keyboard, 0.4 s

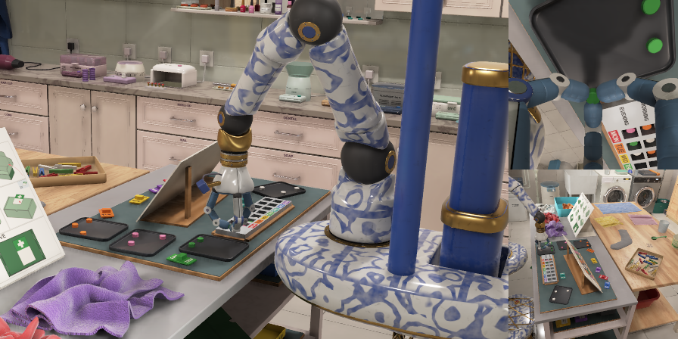R -28 556 1526, 0 100 -2, -27 2 96, 9, tips 0 -13 131, 11 6 131, -10 6 131. Base. Camera 608, 1 26 96, 100 -4 0

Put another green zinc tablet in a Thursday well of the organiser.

> d20 r3 w96 q9 x9
